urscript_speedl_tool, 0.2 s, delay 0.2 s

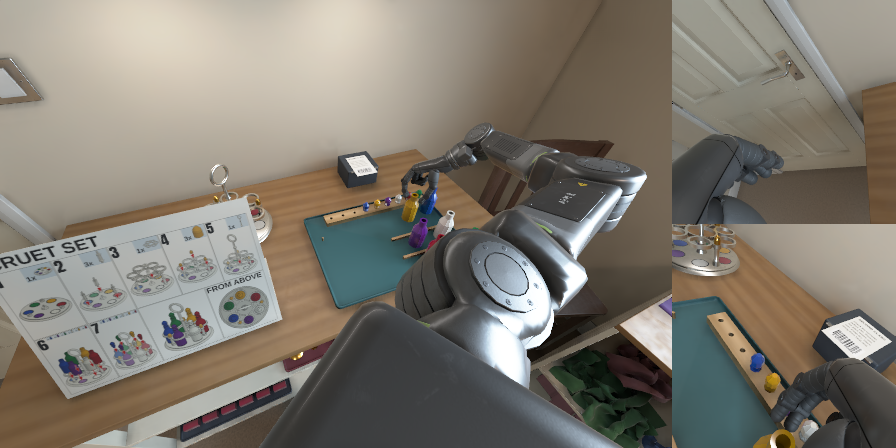R 247 503 585, -20 94 -28, -81 0 58, 32, tips 15 23 125, 23 71 125, 7 71 126, -10 40 66, -22 39 59. L -580 146 78, 0 100 0, 81 0 -59, 96, tips 15 12 123, 21 -106 124, 4 -106 125, -13 -107 122, -28 -104 102. Base. Head -54 46. Camera 605, 1 73 68, 100 -2 0

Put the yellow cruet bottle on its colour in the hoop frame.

speedl(in_tool([0.000, 0.000, 0.000, 0.00, 0.00, 0.00]), a=5) # right
rq_move(203) # right
set_thumb([0.000, 0.010, 0.000]) # right
set_index([0.000, -0.016, 0.000]) # right
set_middle([0.000, -0.016, 0.000]) # right
set_ring([0.000, 0.000, 0.000]) # right
set_little([0.000, 0.000, 0.000]) # right
speedl(in_tool([0.000, 0.000, 0.000, 0.00, 0.00, 0.00]), a=5) # left
rq_move(0) # left
set_thumb([0.000, 0.000, 0.000]) # left
set_index([0.000, 0.000, 0.000]) # left
set_middle([0.000, 0.000, 0.000]) # left
set_ring([0.000, 0.000, 0.000]) # left
set_little([0.000, 0.000, 0.000]) # left
set_base([0.000, 0.000, 0.00])
set_head([0.00, 0.00])
